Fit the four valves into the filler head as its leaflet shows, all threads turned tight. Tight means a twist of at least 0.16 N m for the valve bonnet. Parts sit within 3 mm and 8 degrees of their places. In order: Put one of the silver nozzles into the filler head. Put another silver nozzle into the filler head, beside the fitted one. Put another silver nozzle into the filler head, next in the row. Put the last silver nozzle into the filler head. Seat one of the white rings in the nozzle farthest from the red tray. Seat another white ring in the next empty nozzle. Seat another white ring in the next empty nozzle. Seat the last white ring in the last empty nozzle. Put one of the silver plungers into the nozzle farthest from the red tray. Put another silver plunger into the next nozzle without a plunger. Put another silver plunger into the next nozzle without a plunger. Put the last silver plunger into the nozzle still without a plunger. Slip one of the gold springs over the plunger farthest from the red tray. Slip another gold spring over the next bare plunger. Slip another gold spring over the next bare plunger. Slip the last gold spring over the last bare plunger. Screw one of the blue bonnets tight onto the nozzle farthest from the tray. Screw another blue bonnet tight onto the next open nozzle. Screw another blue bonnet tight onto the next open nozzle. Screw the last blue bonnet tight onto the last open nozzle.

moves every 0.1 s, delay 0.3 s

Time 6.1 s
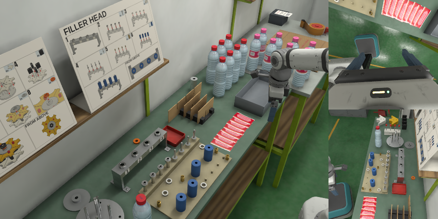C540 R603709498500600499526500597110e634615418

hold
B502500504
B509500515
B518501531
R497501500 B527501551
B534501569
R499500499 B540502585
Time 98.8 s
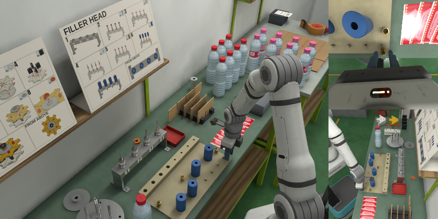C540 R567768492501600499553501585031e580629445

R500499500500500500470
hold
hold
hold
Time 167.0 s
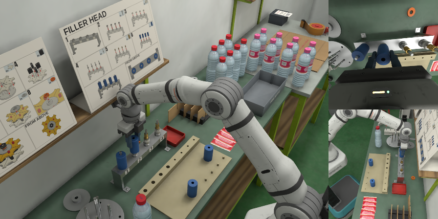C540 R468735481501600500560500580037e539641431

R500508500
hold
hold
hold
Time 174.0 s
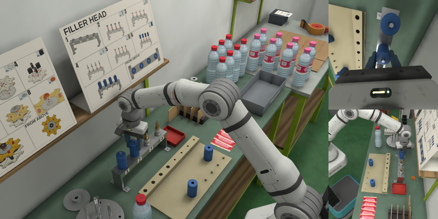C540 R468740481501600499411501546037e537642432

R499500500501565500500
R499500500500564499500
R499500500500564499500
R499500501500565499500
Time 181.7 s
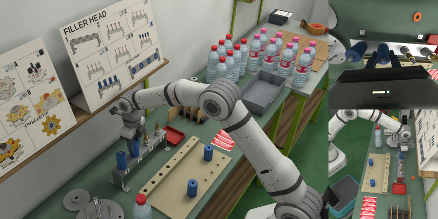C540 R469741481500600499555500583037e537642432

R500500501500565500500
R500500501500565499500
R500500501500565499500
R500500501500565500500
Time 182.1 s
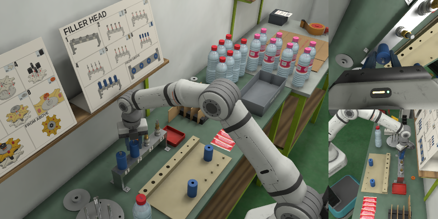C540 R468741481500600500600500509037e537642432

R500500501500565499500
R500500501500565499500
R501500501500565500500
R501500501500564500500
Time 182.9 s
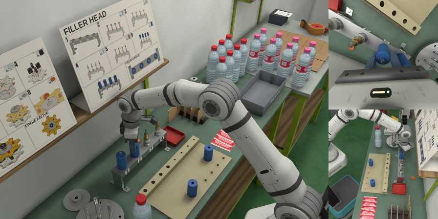C540 R468741481501600500487500401037e537643432

hold
R500500500500500500510
hold
hold
hold
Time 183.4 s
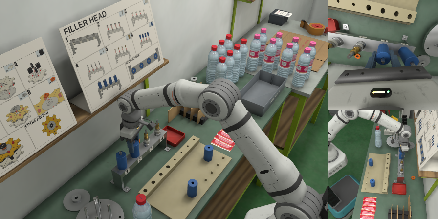C540 R468741481501600500463500407037e537643432

hold
hold
R501499500500486500500
R501499500500463500500
R500500500500444500500
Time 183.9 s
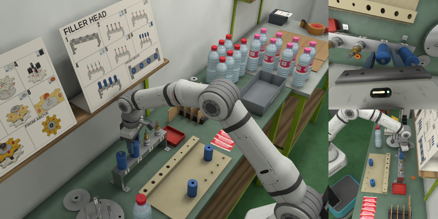C540 R468741481501600500463500407047e537643432

R500500500500436500500
R500500500500435500500
R500500500500435500500
R500500500500435500500
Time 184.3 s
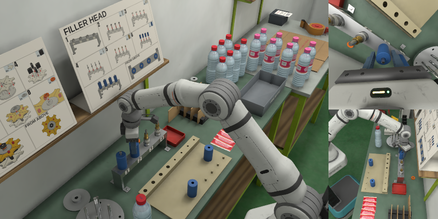C540 R468741481500600500516500401047e537642432

R500500500500435499500
R500499500500435499500
R500500500499435500500
R500500500499436500500
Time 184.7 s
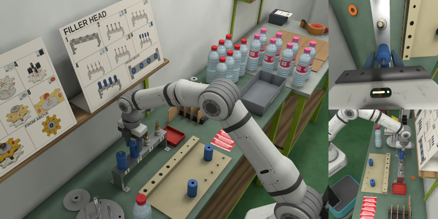C540 R468741481500600500587500451047e537642432

R500500500500436500500
R500499500500435500500
R500500500500435500500
R501500500500435500500
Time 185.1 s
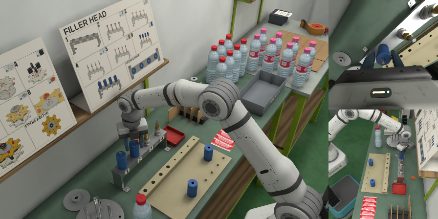C540 R468741481501600499593500537047e537643432

R500500500500435500500
R500499500500435500500
R500500500500436500500
R500500500500436500500
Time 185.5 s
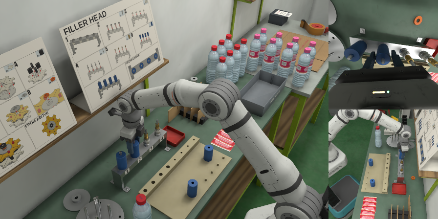C540 R468741481501600500528500596047e537643432

R500500500500435500500
R500500500500435500500
R500500500500435500500
R500499500500435500500
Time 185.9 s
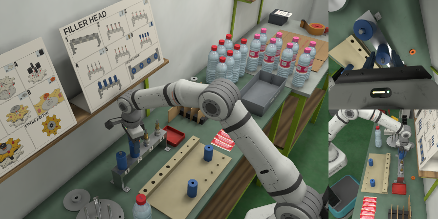C540 R468741481501600500443501582047e537643432

R500500500500435500500
R500500500500435500500
R501500500500436500500
R501499500500449500500
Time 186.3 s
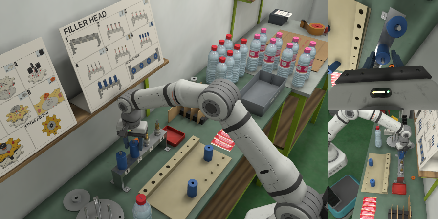C540 R468741481501600500400501507047e537643432

R500500500500472500500
R500500500500491500460
R500500500500499500460
R500500500500501500460
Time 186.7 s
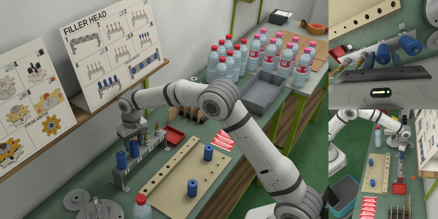C540 R468741481501600500424501435047e537643432

R500500500500501500460
hold
hold
R500500500500512500500
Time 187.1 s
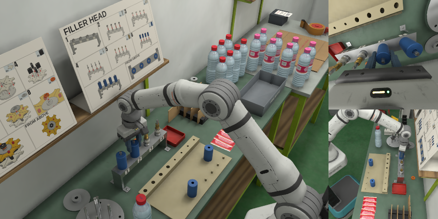C540 R468741481501600500426501433038e537643432

R500500500500534500500
R500500500500551500500
R500500500500558500500
R500500500500559500500
R500500500500559500500
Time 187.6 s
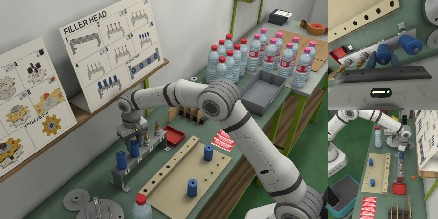C540 R468741481501600500414501448037e537643432

R500500500500559500500
R500500500500559500500
R499500500500559500500
R499500500500559500500
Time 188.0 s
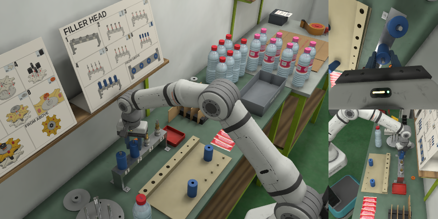C540 R468741481501600499403501526037e537643432

R499500500500559500500
R499500500500558500500
R499500500500558500500
R499500500500559500500
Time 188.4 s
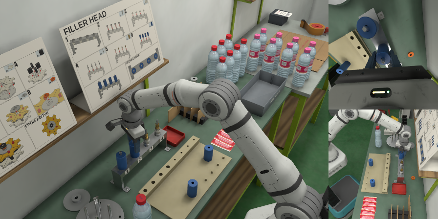C540 R468741481501600499453501588037e537643432

R499500501500559499500
R499500501500559499500
R499500501500559500500
R499500501501559500500
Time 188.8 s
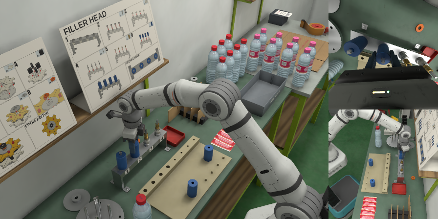C540 R468741481500600499531501595037e537643432

R500500501501559500500
R500500501500559500500
R500500501500555499500
R500500501500549499500
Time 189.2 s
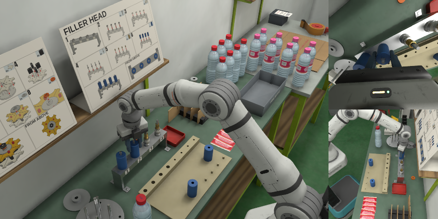C540 R468741481501600499591500542037e537643432

R500500501500545499500
R500500501500543500500
R500500500500543500500
R499500499500544499500
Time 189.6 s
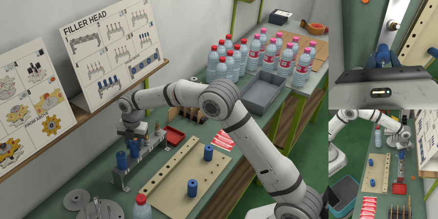C540 R468741481501600499595499469037e537643432

R499500500500536499500
R499500500500520499500
hold
hold
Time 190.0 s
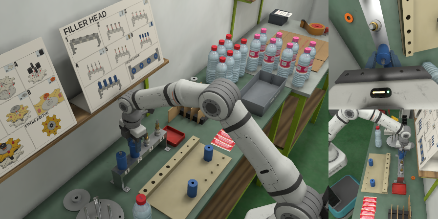C540 R469741481500600499563499422038e537643432

hold
R500500501500502500516
hold
hold
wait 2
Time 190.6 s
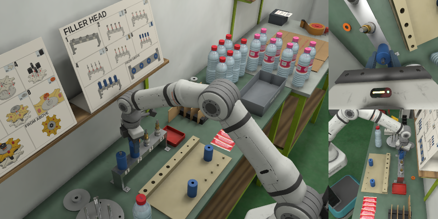C540 R468741481501600500550499413037e537643432

hold
hold
hold
R500489499500495500500
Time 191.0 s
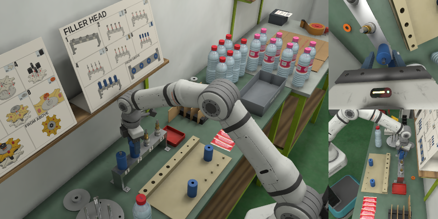C540 R468741481501600500549499413053e537643432

R500477500500489500500
R501465500500482500500
R503463499500478500500
R512471493500476500500
R523484486500475500500
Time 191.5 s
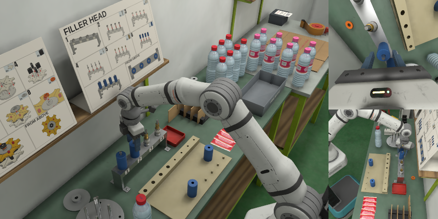C540 R468736481501600500557499418053e538642432

R534497480500472500500
R539506478500468500500
R540512477500465499500
R539515477500464499500
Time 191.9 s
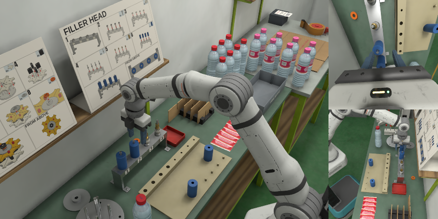C540 R474726477500600500581500441053e544635428

R538516478499464499500
R538518478499465500500
R537519479500465500500
R537520478500465500500
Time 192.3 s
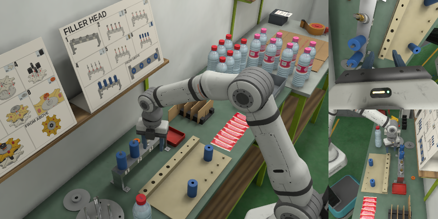C540 R490731468501600500599499486053e554626421

R538522478500464499500
R539524478500464499500
R539526477500466500500
R538525477499469500500
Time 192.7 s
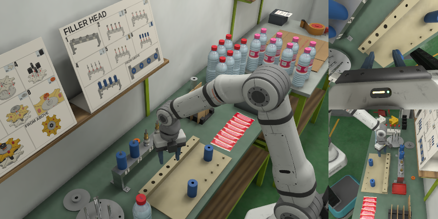C540 R505738459500600500594500534053e562621416

R532522481499475500500
R523516487500483500500
R512509493500491499500
hold
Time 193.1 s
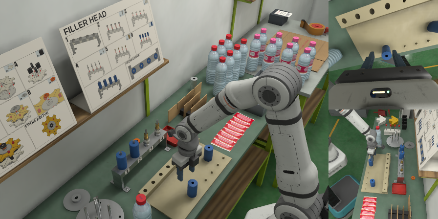C540 R521748450500600499569500572053e568619413

hold
hold
hold
R500508500
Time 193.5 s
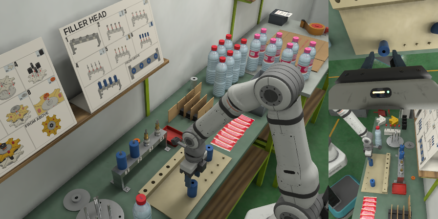C540 R525752448501600499560500580053e569618413

R501517500
R501522500
R500521500
R500517500
R500512500
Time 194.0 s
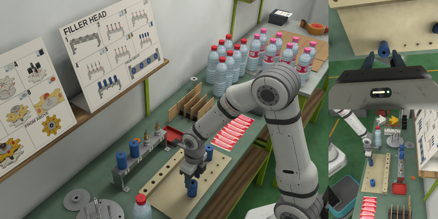C540 R525755448501600499560500580053e566620415

R500506500
hold
hold
R500500500500500501460
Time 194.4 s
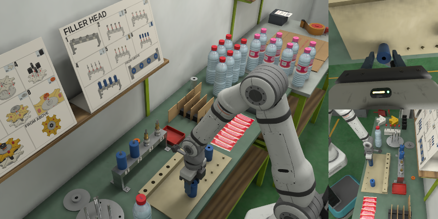C540 R525762448501600499560500580053e561622419

R500500500500500501460
R500500500500500500460
R500499500500500500460
hold
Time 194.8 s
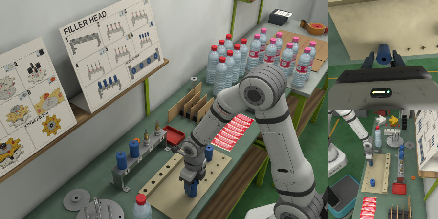C540 R525762447501600499560500580050e561623419

hold
hold
hold
R497490504
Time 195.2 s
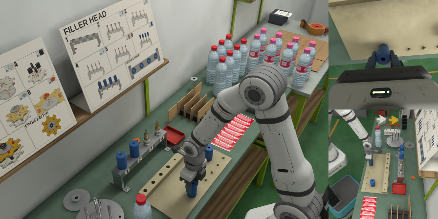C540 R525762447500600499560500580038e561623419

R492480509
R483469518
R476465526
R470462532
R469463534
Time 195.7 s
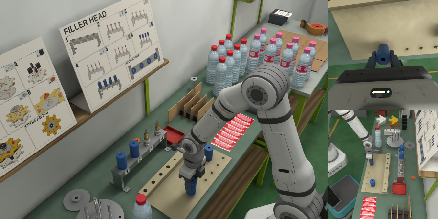C540 R524759449500600499560501580037e563622418

R468464534
R467464535
R466465535
R467466536
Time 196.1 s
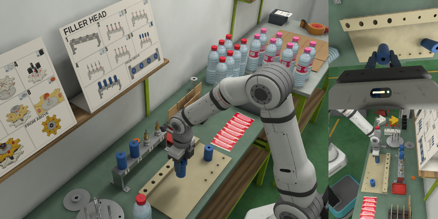C540 R513744461500600499560501580037e564621418

R466467536
R466468537501500500500
R466471537
R467475536
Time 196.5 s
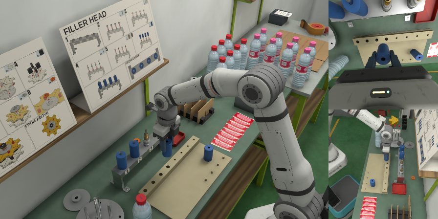C540 R500730475501600499560501580037e560624423

R472483530
R479492523
R489497513
R496499505
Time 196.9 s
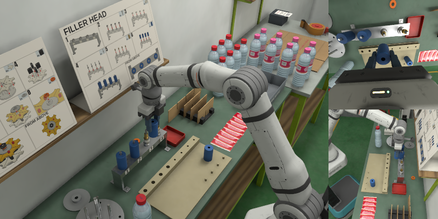C540 R486718490501600499560500580037e552632431

hold
hold
hold
R500507500
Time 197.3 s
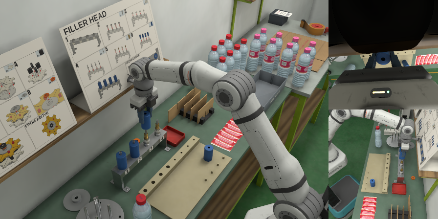C540 R480716496501600500560500580037e547637435

R500514500
R500522500
R499524500
R500526500
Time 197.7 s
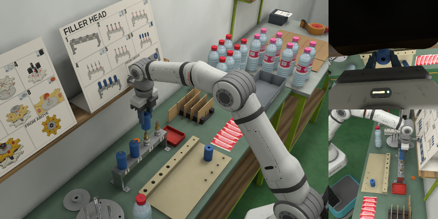C540 R480717496501600500560500580037e547637435

R500526500
R500523500
R500518500
R500513500
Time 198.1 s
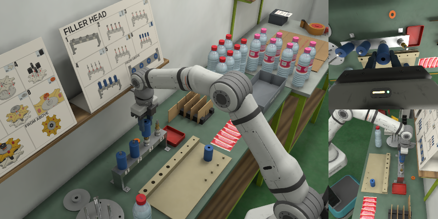C540 R480728496501600500560500580037e545639436

R500512500
R500510500
R500509500
R500508500
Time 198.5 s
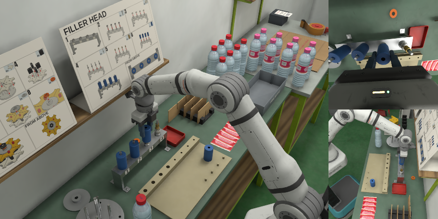C540 R480735496501600500560500580037e544641438

R500508500
hold
R501502500
hold
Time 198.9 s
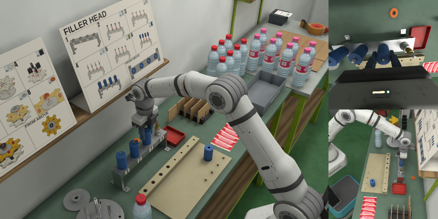C540 R480739496501600500560500580037e543642439

hold
R501500500500523500500
R501500500500547500500
R501501500500561500500
R501501500500562500500
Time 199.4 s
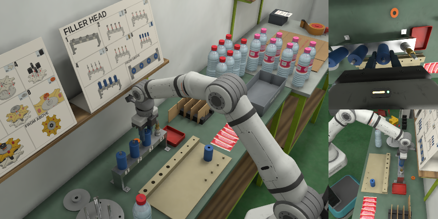C540 R480740496500600500560500580037e543642439

R501501500500563500500
R501501500500563500500
R501501500500562500500
R502501500500562500500
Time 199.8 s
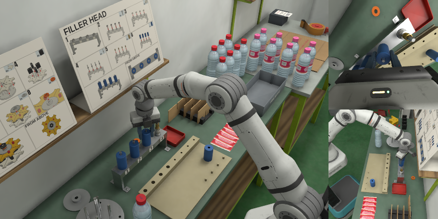C540 R480740496500600500595500530037e543642439

R502501500500563500500
R502501500500563500500
R502501500500562500500
R502501500500562500500
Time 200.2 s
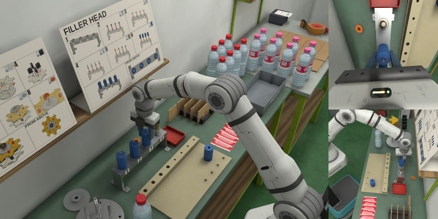C540 R480740496500600500579500439037e543642439

R502501500500563500500
R502501500500559500500
R502501500500539500500
hold
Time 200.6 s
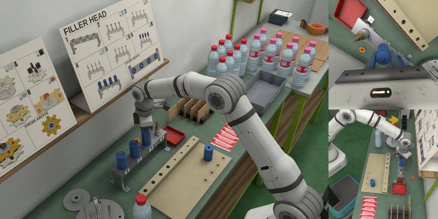C540 R480740496500600500506500400037e543642439

hold
hold
R502501500500501500510
hold
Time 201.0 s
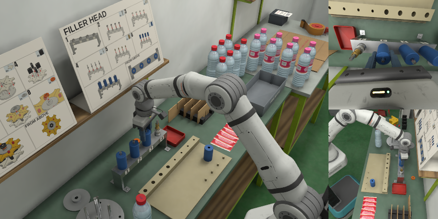C540 R480740496500600500452500412037e543642439

hold
R501500500
hold
hold
R500500500500486500500
